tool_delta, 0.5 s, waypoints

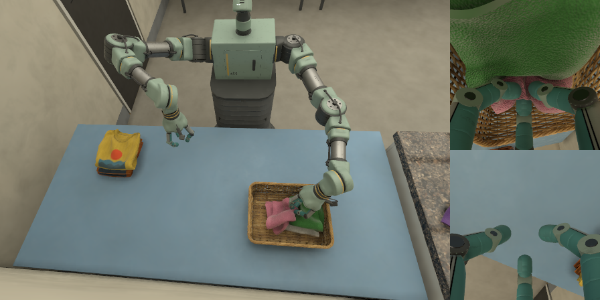R -241 826 530, -1 100 -8, -100 0 8, 36, tips 0 -26 146, 23 13 146, -23 13 146. L 212 956 270, -43 90 -10, 32 5 -95, 6, tips 0 13 145, 10 -7 143, -6 -5 146. Base. Camera 1835, -6 87 49, 100 7 0

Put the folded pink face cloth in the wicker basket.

R500500500500500500501t500500500i500500500m500500500 L497500493494517501544t500521502i520489504m475487500 B500500500
